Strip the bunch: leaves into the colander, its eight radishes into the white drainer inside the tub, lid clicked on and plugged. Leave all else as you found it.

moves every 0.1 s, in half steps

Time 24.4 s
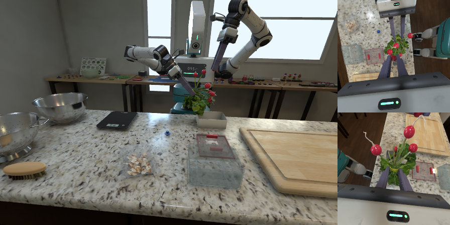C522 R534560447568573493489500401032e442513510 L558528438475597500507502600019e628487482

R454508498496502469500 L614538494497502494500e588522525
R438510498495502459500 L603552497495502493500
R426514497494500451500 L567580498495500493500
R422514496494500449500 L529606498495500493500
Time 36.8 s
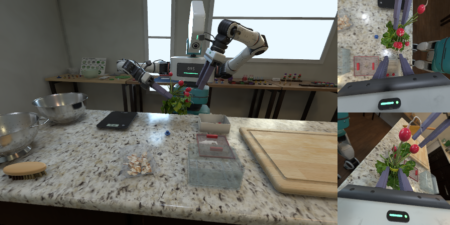C522 R505565445581556485511460409032e423535525 L535546434467593516494482598039e619498469

R500498500496498503500 L392444529519490512500e414494493
L398456527519490512500e420500496
L423468520515492510500
R500498500500500500500 L450480514507494505500
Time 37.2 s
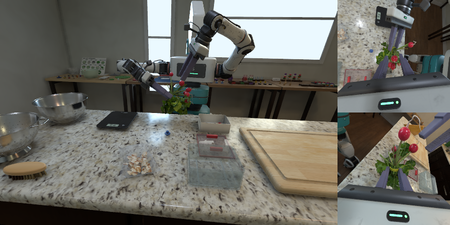C522 R505565445581557485512459409032e423534525 L516537440459588524490469595039e601497469

L477490507504498502500
hold
R500500500 L500500498
hold
hold
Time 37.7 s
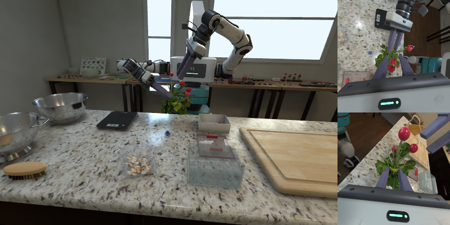C522 R505565445581557485512459409032e423534525 L514536440458587525490468594039e598498469

hold
hold
R502500502 L502502500
hold
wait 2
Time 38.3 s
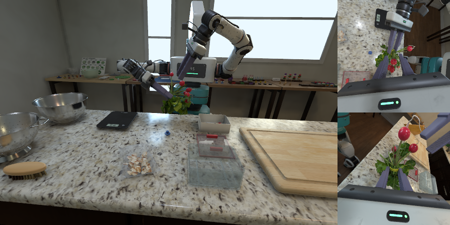C522 R505565445581557485512459409032e423534525 L514536440458587525490468594039e599498469

L502512500
L504526502
R500498500 L507534507
L511534509500500500496
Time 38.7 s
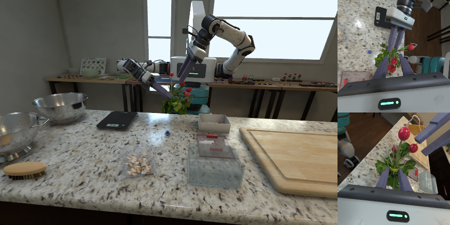C522 R505565445581557485512459409032e423534525 L515541441458587525490468594039e602499467

L513530510
L513524508
L507514505500500500496
hold
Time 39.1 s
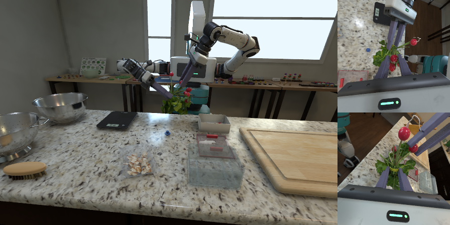C522 R505565445581557485512459409032e423534525 L517546443458587525489468594031e607500467

L500500502500500500496
hold
L500498500500500500496
hold
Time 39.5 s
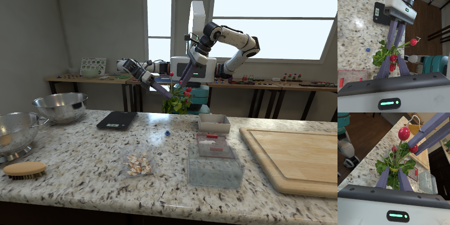C522 R505565445581557485512459409032e423534525 L517546443458587525489468594026e607500467

L500500500500500500496
hold
hold
L510486497
L523474493
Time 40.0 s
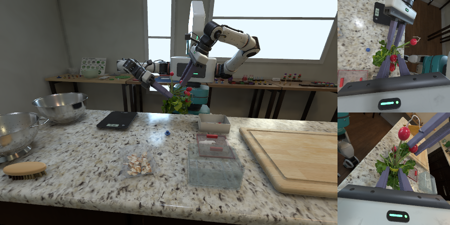C522 R506564445581556485512459410032e423534525 L518545443458587525489468594026e608500467

L544474487496502499500e525486509
L565486478490504497500e541486511
L590512471483508494500e565496510
L605548467477514491500e581508510
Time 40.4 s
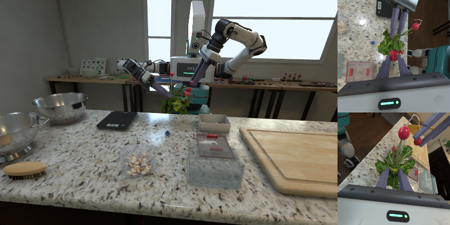C522 R505565446581557485512459409032e423534525 L534546437462591518493478597026e617498469

L609570465475516491500e585518513
L601584468475516491500e583526515
L588598471473516491506e575530514
L576608475473514491500e565534510
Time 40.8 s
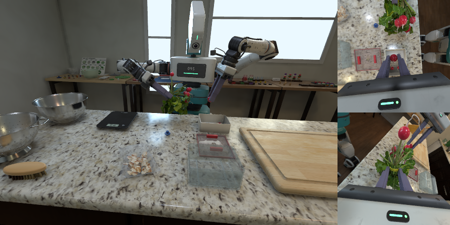C522 R505565446581557485512459409032e423534525 L556566431469595503505498600026e636504472

L557618481479512491500e550540504
L538622487485510494500e533540498
L519612492e513536492
L506592499498500500510
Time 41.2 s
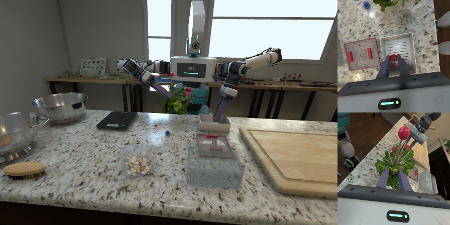C522 R505565445581557485512459409032e423534525 L563592428473596496511507599026e643512471

L500566500498500500508
L500540500
L500518500
hold
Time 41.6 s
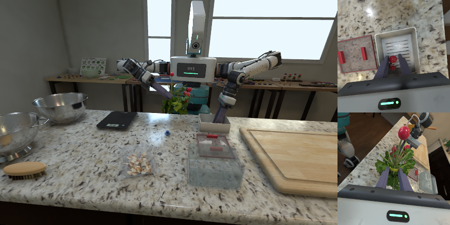C522 R505565445581557485512459409032e423534525 L563600428473596495511508599034e643516470

hold
hold
hold
hold
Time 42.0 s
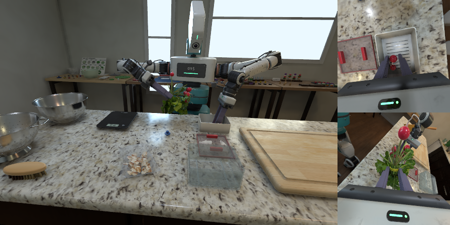C522 R505565445581557485512459409032e423534525 L563599428473596495511508599034e643516470

L500500500
hold
R500500500502502498500 L500492500
R500500502508506497500 L500476500
R500498502514510498500 L500450500
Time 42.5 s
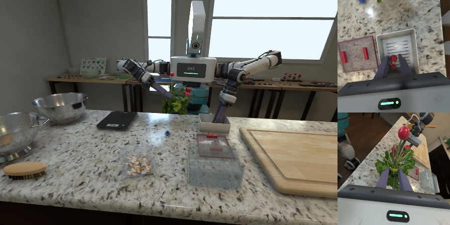C522 R505565446581557485509463407032e423534525 L563596428473596495511508599034e643516470

R500498502521514497500 L498420502e498468512
R500498502523516495500 L487398506500500500503e492458513
R498498502519514494500 L470392516498502500500e481456510
R498500500512508498500 L453394522498504500500e469452508
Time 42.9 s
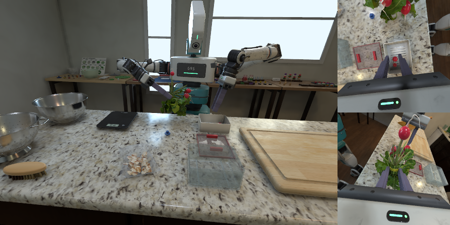C522 R505565446581557485498478403032e423533526 L558573431472596494512509599035e642508473

R500500500504504499500 L442398527496504499500e457450507
L436402530496504499500e451450506
L429406533496504499500e443452505
L423412533496506501500e437454506
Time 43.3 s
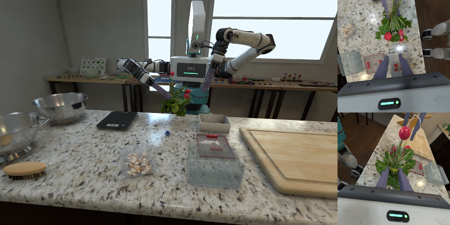C522 R505565446581557485497479402032e423532526 L543552437473596492515512598037e631496474

L419418532496506501500
L413422533496504501500
L409428537496504501500
L407436537496506501500e411468517
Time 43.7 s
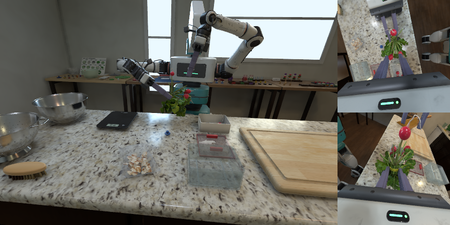C522 R505565446581557485497479402032e423533526 L524535445472595491519515597037e614488476

L409446533e411474521
L422456528498504502500e423482520
L445470519
L468484510498502502500
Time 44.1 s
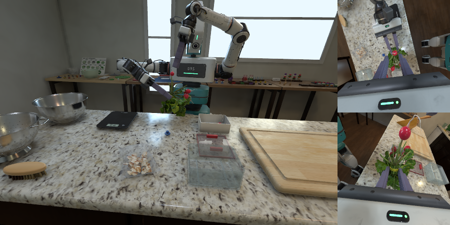C522 R505565446581557485497479402032e423533526 L508526451471595490521517596037e597483481

L487494504
hold
hold
hold
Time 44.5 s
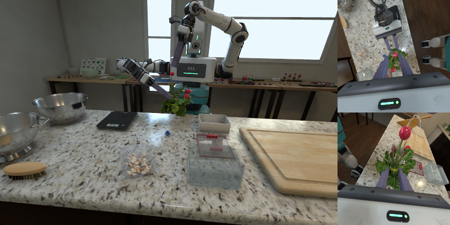C522 R505565446581557485497479402032e423533526 L508526451471595489521517596037e595483481

L498512500500500500497
L496526503
L494534503
L492536501
